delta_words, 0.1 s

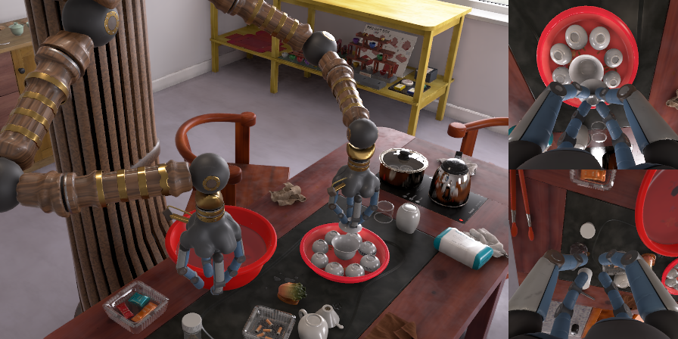R -82 889 977, 0 100 0, 95 0 32, 37, tips 0 -28 179, 28 0 179, 0 28 179, -28 0 179. L 300 994 1357, 0 100 0, -100 0 3, 19, tips 0 19 179, 22 0 176, -1 -20 179, -21 0 176. Base. Camera 1108, 1 52 85, 100 -2 0

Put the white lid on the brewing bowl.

R right 0 close 1i500500500m500500500r500500500 L left 13 up 4 near 29 tipaway 0 close 15t500496498i499500500m500507496r501500500 B500500500
